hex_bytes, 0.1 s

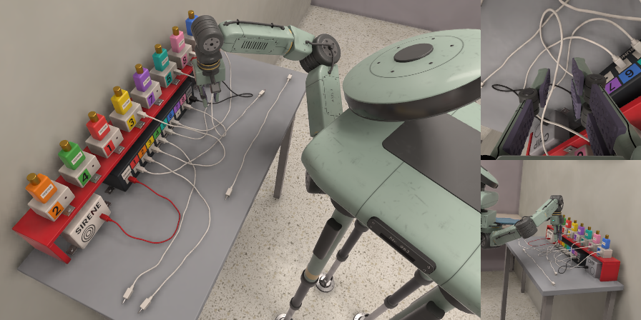R -95 736 794, -5 99 15, -96 -1 -27, 25. Base. Camera 894, 0 80 60, 100 0 0

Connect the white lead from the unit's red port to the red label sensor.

75270B8108237F38FBCB0800800800
